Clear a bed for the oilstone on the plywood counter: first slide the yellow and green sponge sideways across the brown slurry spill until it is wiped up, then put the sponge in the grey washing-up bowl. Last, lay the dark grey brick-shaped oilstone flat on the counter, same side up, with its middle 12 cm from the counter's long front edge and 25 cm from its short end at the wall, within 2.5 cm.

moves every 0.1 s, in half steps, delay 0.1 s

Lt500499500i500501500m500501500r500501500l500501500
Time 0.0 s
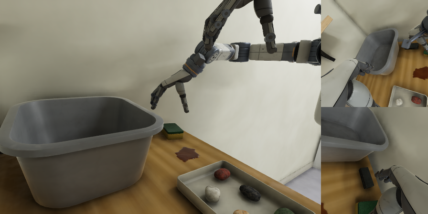C515 R509541403500600499402500521096t515488623i521606624m504606625r487607622l472604602e581489449 L538491343500600501598501478096t515512623i521394624m504394625r487393622l472396602e568467273

R508500507 L498504506t500497501i500502501r500502500
R521498515 L495512518500498500500t500490503i500505502m500504501
R544494533 L489526537502494500500t500500501i500500501m500501500
R567490549 L482540557504490500500
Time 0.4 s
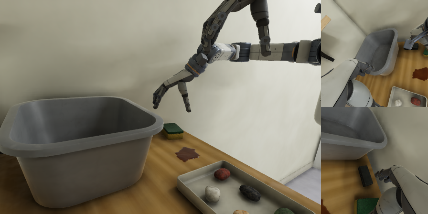C515 R512541405500600499402500521096t515488623i521606624m504606625r487607622l472604602e582489451 L537493346499600501598501480094t515506625i521398625m504396626r488395622l472397602e567467274

R580488560 L479550569504488500500
R588488566 L477556577504486500500
R592488568 L477556579504486500500i500499500
R590488564 L477556579504486502500
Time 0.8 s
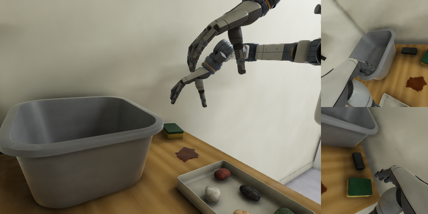C515 R530538418499600499402499522096t515488623i521606624m504606625r487607622l472604602e597488464 L533504361500600504599501489096t515510624i521396624m504395625r488395622l472397602e558468286

R590486564 L475556578506486502500e469512576
R590486566 L475556578506488500500
R590486566 L475558578506488500500
R584488562 L477558579504486502500
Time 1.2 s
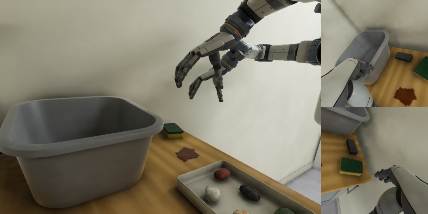C515 R549535432499600499402499522096t515488623i521606624m504606625r487607622l472604602e621487474 L527516378499600507600501499096t515510624i521395625m504395625r488395622l472397602e551471303

R569490551 L475560578504486502500
R548494535 L475558576506486502500
R527498520 L475560576506486500500e502530584
R509500509 L475560576506486500500
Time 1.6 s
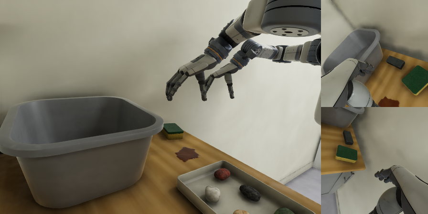C515 R563534442499600499402499522096t515488623i521606624m504606625r487607622l472604602e644487475 L522529395498599510600501509096t515510624i521395625m504395625r488395622l472397602e548478322

L475562574506484502500
Re498498500 L477564571506484502500e522556582
L482566563506484502500e529572574
L484572551506484500500e534574566
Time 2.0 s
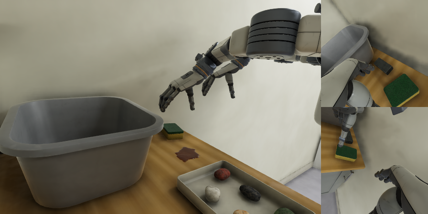C515 R563534443500600499402500521096t515488623i521606624m504606625r487607622l472604602e646487475 L517542411496599514598501521096t515510624i521395625m504395625r488395622l472397602e551487340

R500500500 L488562533506486500500e529552548
L493544520504488500500e522526530
L497524508
L500510502502498500500
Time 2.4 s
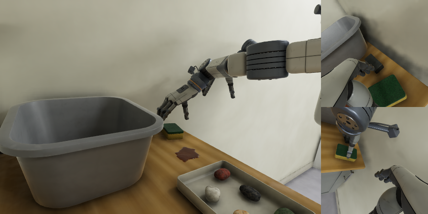C515 R563534443500600499402500521096t515488623i521606624m504606625r487607622l472604602e646487475 L515554418495599516595500530096t515510624i521395625m504395625r488395622l472397602e557498351

hold
L498500498
hold
hold
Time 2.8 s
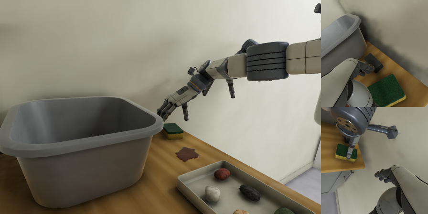C515 R563534443500600499402500521096t515488623i521606624m504606625r487607622l472604602e646487475 L515555418495598517595500531096t515510624i521395625m504395625r488395622l472397602e558499351

L500512506t500501500r500499500
L501526510500502502500
L501540510e517532513
L500546504t500494501i500507501m500506500r500506500l501518507e517538513
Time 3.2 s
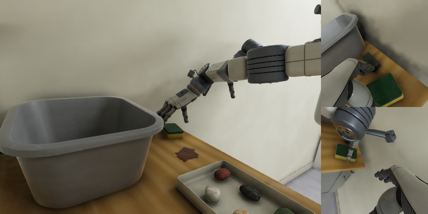C515 R563534443500600499402500521096t515488623i521606624m504606625r487607622l472604602e646487475 L515558420494598517595500530096t515511623i521395625m504395625r487394622l472397602e559500353

L502540502t500487501i500515501m500512500r500512500l501521507e513526511
L500526502500500500500t500486501i500513500m500512500r500512500l501517505
L500510500i500510500m500512500r500512500l500508501
Li500511500m500512500r500512500l500505500
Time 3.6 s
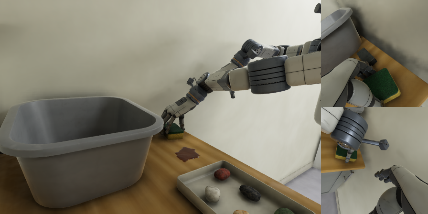C515 R563534443500600499402500521096t515488623i521606624m504606625r487607622l472604602e646487475 L514566420495598517595500530073t515497627i521410625m504408625r488407622l473417609e562506355

Lt500497498i500512500m500512500r500512500l500504500
Lt500492499i500510500m500511500r500511500
Lt500489500i500505500m500505500r500505500
Lt500488500m500504500r500504500
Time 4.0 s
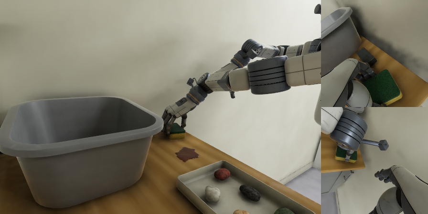C515 R563534443500600499402500521096t515488623i521606624m504606625r487607622l472604602e646487475 L515566420495598517595500530057t515493624i521422626m504422626r488421622l473421609e562506355

Lt500496500i500503499m500502499r500507500l500505500
Lt500492499i500507499m500504499r500508500l500506500
Lt500488499i500509499m500505499
hold
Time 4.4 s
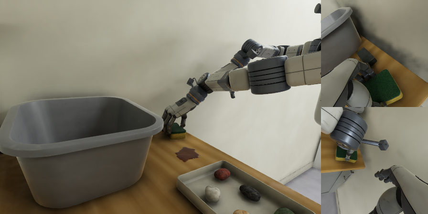C515 R563534443500600499402500521096t515488623i521606624m504606625r487607622l472604602e646487475 L515566420495598517595500530051t516490624i521425625m504424625r487426622l473426609e562506355

Lt500487499i500507499m500504500r500505500l500503500
Lt500488499i500507499m500504500r500505500l500504500
Lt500488499i500507499m500505500r500506499
Lt499490499l500503500
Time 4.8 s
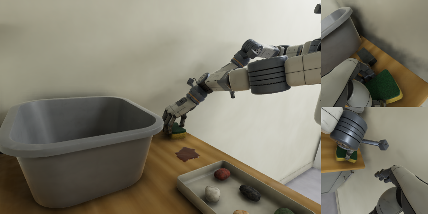C515 R563534443500600499402500521096t515488623i521606624m504606625r487607622l472604602e646487475 L515566420495598517595500530042t516485624i521429625m504428625r487429622l473430609e562506355

Lt499492500r500505499l500503500
Lt499494500i500504500r500505500l500503500
L500502498500504500500t499495500
L500504494500508500500t499495499r501505499l500502500
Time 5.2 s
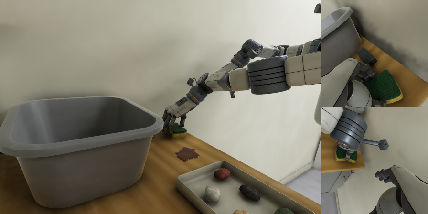C515 R563534443500600499402500521096t515488623i521606624m504606625r487607622l472604602e646487475 L515566420495598517596500530042t516486625i521430625m504430625r487432622l472433609e562506355

L501506488500516500500
L501506482500526500500t499494500i500503500
L500504476498534498500t498494500
L500504472498538498500r500503500
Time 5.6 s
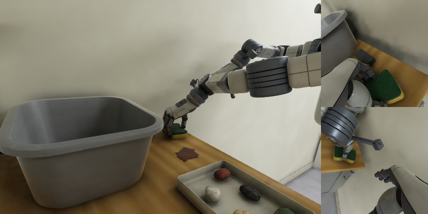C515 R563534443500600499402500521096t515488623i521606624m504606625r487607622l472604602e646487475 L515566417497598517599500515044t517489625i521430626m504430625r488434622l472434609e558507348

L500504472500538500500
L500504470500538500500t498493499
L498504470498538498500
L498504470498538498500
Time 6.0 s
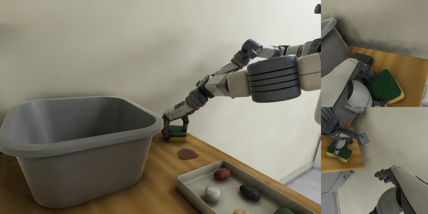C515 R563534443500600499402500521096t515488623i521606624m504606625r487607622l472604602e646487475 L515566412502598517599500487045t517489625i521430626m504430625r487435622l472434609e553507335

L498502468500538500500t498494500
L498504468500538500500
L498504468500538498500
L498504468500538498500
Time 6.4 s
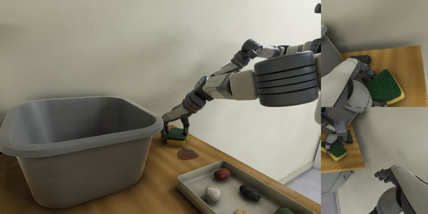C515 R563534443500600499402500521096t515488623i521606624m504606625r487607622l472604602e646487475 L515566405507598516591500460046t517490625i521430626m504430625r487435622l472434609e550506323

L504504464500532500500
L511504459498524500500
L519504453498516500500
L528504448
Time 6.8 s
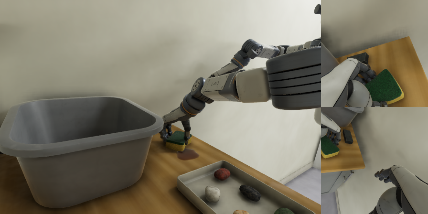C515 R563534443500600499402500521096t515488623i521606624m504606625r487607622l472604602e646487475 L517566398510599514581500441046t517490625i521429626m504430625r487434622l472434609e550504313

L534504446
L536504444500500498500
L536506442
L536504442
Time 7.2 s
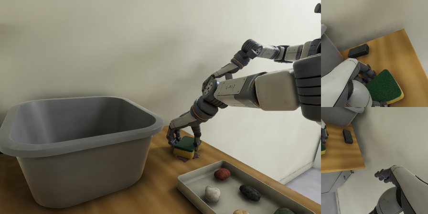C515 R563534443500600499402500521096t515488623i521606624m504606625r487607622l472604602e646487475 L524566386510598514579501439045t517490625i521429626m504430625r487434622l472434609e552504301

L536504444
L536504448
L529506458
L520506469
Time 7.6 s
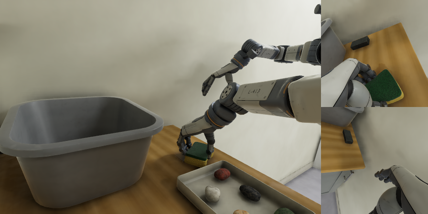C515 R563534443500600499402500521096t515488623i521606624m504606625r487607622l472604602e646487475 L531566376510598514579501439045t517490625i521429626m504430625r487434622l472434609e556504288

L509504483
L505504492
hold
hold
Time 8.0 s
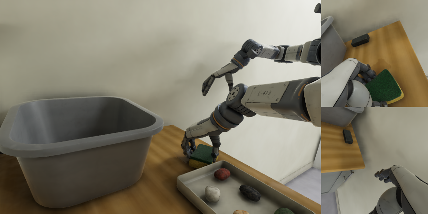C515 R563534443500600499402500521096t515488623i521606624m504606625r487607622l472604602e646487475 L533566373510598514579501439045t517490625i521429626m504430625r487434622l472434609e558504284

L500498500500500500500
L498488500498498500500
L496474500i500503499
L490446503498496500500
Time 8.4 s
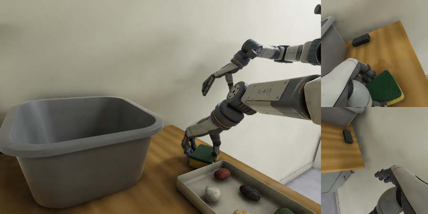C515 R563534443500600499402500521096t515488623i521606624m504606625r487607622l472604602e646487475 L533564372510599513580500440046t517490625i521430626m504430625r487434622l472434609e558504284

L484422501496494500500
L476408500494492502500
L468406496494492502500
L458406493496492502500e492448503
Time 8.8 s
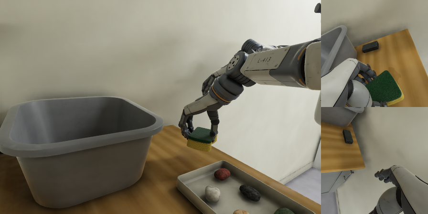C515 R563534443500600499402500521096t515488623i521606624m504606625r487607622l472604602e646487475 L529548372509599511583499444046t516490625i521430626m504430625r487434622l472434609e556496285

L449410488496494502500e491446507
L441418484496492504500
L433428479496492504500
L426442475494492504500
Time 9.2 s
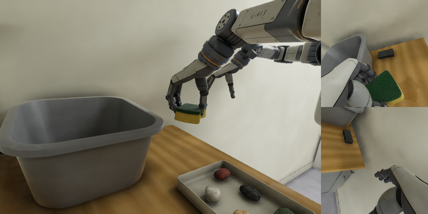C515 R563534443500600499402500521096t515488623i521606624m504606625r487607622l472604602e646487475 L518529369506599508586499448046t516490625i521430626m504430625r487434622l472434609e555486286

L418456472494492504500
L410470468496492502500
L408484464496492502500
L406498463496490504500
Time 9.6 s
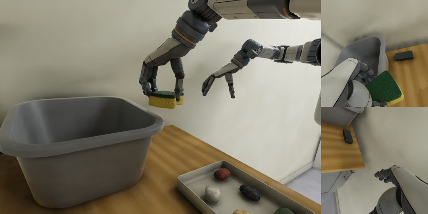C515 R563534443500600499402500521096t515488623i521606624m504606625r487607622l472604602e646487475 L500520363505600505588498453046t516490625i521430626m504430625r487434622l472434609e553482290

L408512466496490504500
L414532468496492504500
L422550471494492506500e487516537
L439566480494490506500e492518534
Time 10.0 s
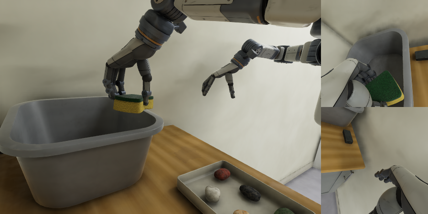C515 R563534443500600499402500521096t515488623i521606624m504606625r487607622l472604602e646487475 L481524356503600502591498459046t516490625i521430626m504430625r487434622l472434609e551484297

L459574487494490506500
L476562492496494506500
L488540497498496504500
L496522500498498502500
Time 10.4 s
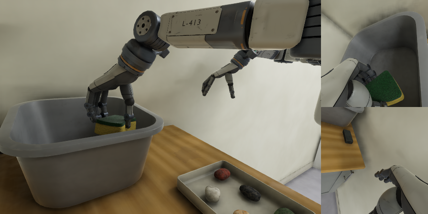C515 R563534443500600499402500521096t515488623i521606624m504606625r487607622l472604602e646487475 L472537353500600499593499464046t516490625i521430626m504430625r487434622l472434609e549488303

hold
hold
hold
R500504500 L500502500
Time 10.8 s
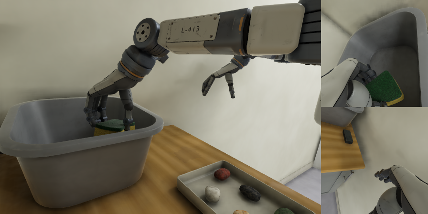C515 R563534443500600499402500521096t515488623i521606624m504606625r487607622l472604602e646487475 L472539353500600498594499465046t516490625i521430626m504430625r487434622l472434609e549490304

R500516500e500516500 L500514500e500516498
R500532500e500534500 L500532500e500534500
R500544500e500544500 L500546500e500544500
R500554500e500544500 L500554500e500548500
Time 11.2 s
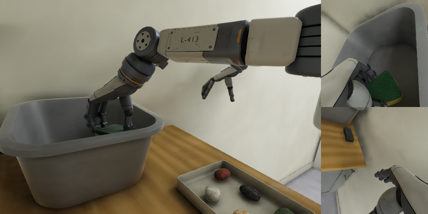C515 R563539443500600499402500521096t515488623i521606624m504606625r487607622l472604602e646490475 L472544353500600498594499465046t516490625i521430626m504430625r487434622l472434609e549493304

R500552500e500544500 L500552500e500546500
R500544500e500542500 L500544500e500542500
R500540500e500542500 L500538500e500542500
R500540500e500542500 L500538500e500542500
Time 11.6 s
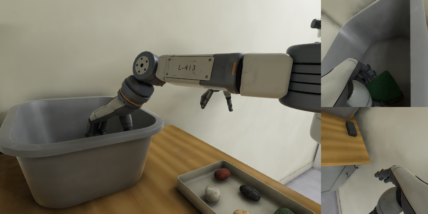C515 R563549443500600499402500521096t515488623i521606624m504606625r487607622l472604602e646500475 L472555353500600498594499465046t516490625i521430626m504430625r487434622l472434609e549503304

R500538500e500542500 L500538500e500540498
R500526500e500538500 L500528500e500534498
Re500522500
R500502500
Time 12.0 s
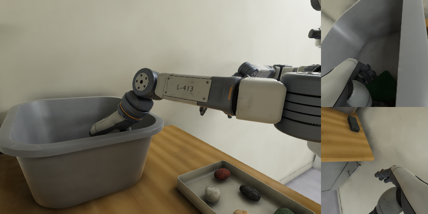C515 R563556443500600499402500522096t515488623i521606624m504606625r487607622l472604602e646509475 L472562353500600498594499465046t516490625i521430626m504430625r487434622l472434609e549512304

L500500500
hold
hold
L500500500i500502500m500501500r500502499
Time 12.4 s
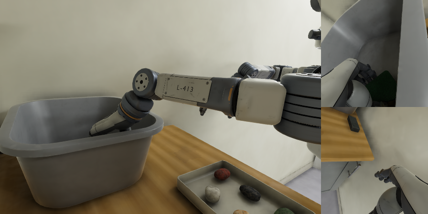C515 R563556443500600499402500521096t515488623i521606624m504606625r487607622l472604602e646509475 L472561353500600498594499465046t516490625i521430626m504430625r487434622l472434609e549512304

L500498500t499497500i500496501m500495501r500495500l500494501
Lt499504500i500485501m500484501r500482500l499482501
Lt499509500i500480499m500481500r500477500l498476499
Lt499508500i499483499m500483499r501483499l500480497
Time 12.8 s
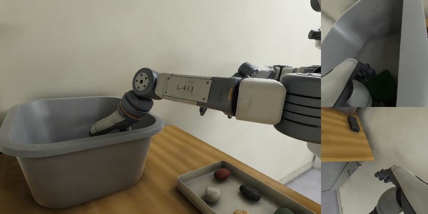C515 R563556443500600499402500521096t515488623i521606624m504606625r487607622l472604602e646509475 L472561353500600498594499465060t516493625i521419627m504419626r487421623l471421611e549512304

Lr500487499l502489497
Li500497499r500494499l502495498
Lm500499500
L500498500t500498500i500502500m500502500r500502500l499500500
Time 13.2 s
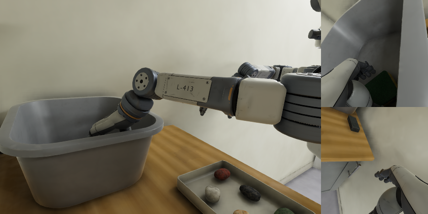C515 R563556443500600499402500521096t515488623i521606624m504606625r487607622l472604602e646509475 L472561353500600498594499465079t515500625i521406625m504406625r487406622l473406607e549512304

L502486500500502500500t500496500l500501500
L502470504498506502500t500498500
L501444510496514506500t500498500i500503500
L505422520496520506500t500501500i500499500
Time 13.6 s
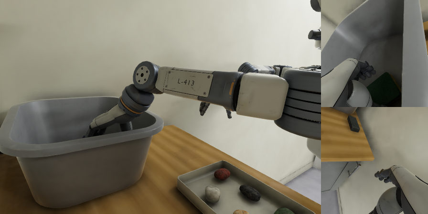C515 R563556443500600499402500521096t515488623i521606624m504606625r487607622l472604602e646509475 L472557354499600497592500462075t515498625i521408626m504408625r488408622l473407607e549511303

L508410533495522508500t500496500i500501500m500501500
L511410543495522508500t500501500i500499500m500501500l500502501
L514414553495522508500m501500500
L520422562493522508500m500499500e502458536
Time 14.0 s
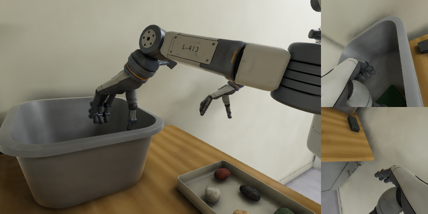C515 R563556443500600499402500521096t515488623i521606624m504606625r487607622l472604602e646509475 L474538361492600494585504447073t515497625i521409626m504409625r488408622l473407608e549503306

L527436570495522510500l500499500e500462536
L535452577495522510500e502474532
L540472583497522510500e500484532
L542488587497522510500
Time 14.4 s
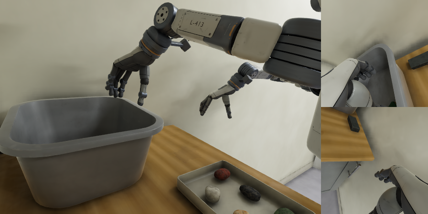C515 R563556443500600499402500521096t515488623i521606624m504606625r487607622l472604602e646509475 L481525376484598492575507434075t515498625i521408626m504408625r488408622l473407608e549496313

L544508587497520510500
L544526585497518510500
L537546579497518508500
L527558572500516506500
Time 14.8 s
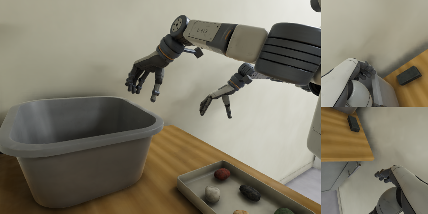C515 R563556443500600499402500521096t515488623i521606624m504606625r487607622l472604602e646509475 L490528395475597493563510423075t515498625i521408626m504408625r488408622l473407608e549496320

L512572561498514504500
L497582548498512502500e501536542
L484588535496508500500e505538546
L476580524496506498500
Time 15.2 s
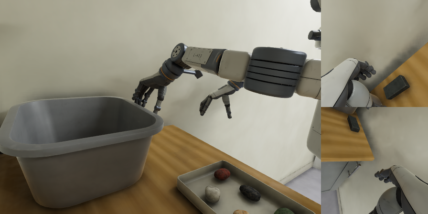C515 R563556443500600499402500521096t515488623i521606624m504606625r487607622l472604602e646509475 L491544407473596494555510417075t515498625i521408626m504408625r488408622l473407608e549503329

L479562517496504498500
L485540509498502498500
L494518506
hold
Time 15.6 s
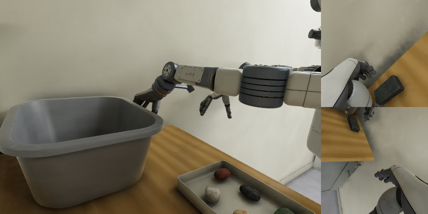C515 R563556443500600499402500521096t515488623i521606624m504606625r487607622l472604602e646509475 L487556410475596492554507416075t515498625i521408626m504408625r488408622l473407608e551510339

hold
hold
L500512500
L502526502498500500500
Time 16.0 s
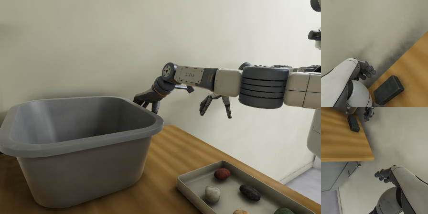C515 R563556443500600499402500521096t515488623i521606624m504606625r487607622l472604602e646509475 L487556411474596492554507416075t515498625i521408626m504408625r488408622l473407608e551511339

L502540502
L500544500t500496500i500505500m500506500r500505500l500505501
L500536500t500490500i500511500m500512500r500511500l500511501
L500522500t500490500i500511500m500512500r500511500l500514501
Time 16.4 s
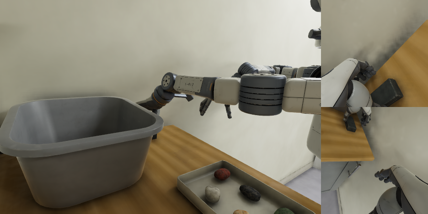C515 R563556443500600499402500521096t515488623i521606624m504606625r487607622l472604602e646509475 L487564410475596491554506416071t515498625i521411626m504411625r488411622l473411609e551515340

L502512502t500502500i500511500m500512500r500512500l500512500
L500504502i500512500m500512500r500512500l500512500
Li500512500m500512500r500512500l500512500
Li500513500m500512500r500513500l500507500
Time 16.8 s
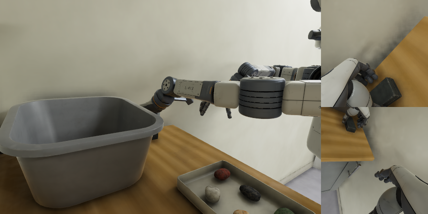C515 R563556443500600499402500521096t515488623i521606624m504606625r487607622l472604602e646509475 L487567411475596491554506416057t515500624i521427626m504428626r488427622l473428609e552516340

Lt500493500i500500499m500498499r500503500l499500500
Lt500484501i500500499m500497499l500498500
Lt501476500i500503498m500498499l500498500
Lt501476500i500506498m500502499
